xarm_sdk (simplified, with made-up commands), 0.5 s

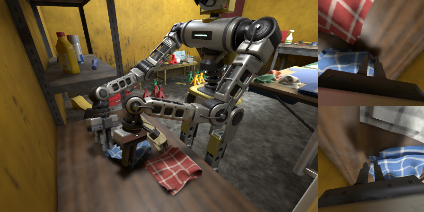R 588 20 856, 13 43 -89, -93 -26 -26, 17. L 540 133 858, 26 9 -96, 91 31 27, 17. Base. Camera 639 518 1269, -45 -76 -46, -85 52 -2
right.set_servo_cartesian([588.1, 20.5, 856.3, -163.5, 21.6, -68.1])
right.set_gripper_position(128)
left.set_servo_cartesian([540.3, 132.7, 858.3, 164.2, 0.0, 108.6])
left.set_gripper_position(129)
base.move(0.0, 0.0, 0.0)

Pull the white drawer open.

right.set_servo_cartesian([594.1, 22.4, 898.6, -156.2, 21.4, -69.3])
left.set_servo_cartesian([549.7, 136.0, 900.0, 157.0, 0.0, 106.3])
base.move(-0.1, 0.0, 0.0)
